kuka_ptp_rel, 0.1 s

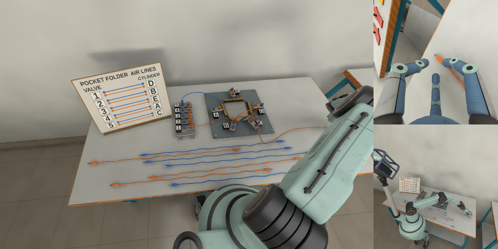R joints 53 70 61 -68 24 -83, 371 -697 853, -1 -70 -71, 0 71 -70, 33, tips 0 -25 147, 21 12 147, -21 12 147. Torso joints 315. Base. Head -5 60. Camera 35 204 1551, 50 -4 -87, -9 -100 0

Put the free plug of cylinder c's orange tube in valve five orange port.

PTP_REL {A1 0.06, A2 0.31, A3 -0.45, A4 0.38, A5 0.01, A6 -0.45}
